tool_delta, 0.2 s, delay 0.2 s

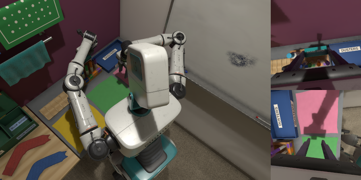R -4 927 705, -6 99 8, 63 10 -77, 51. L -275 898 800, -31 92 25, 62 0 79, 99. Base. Camera 1799, 7 85 53, 100 -8 0

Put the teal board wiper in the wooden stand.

R500500500 L482500545500496500490 B500500500
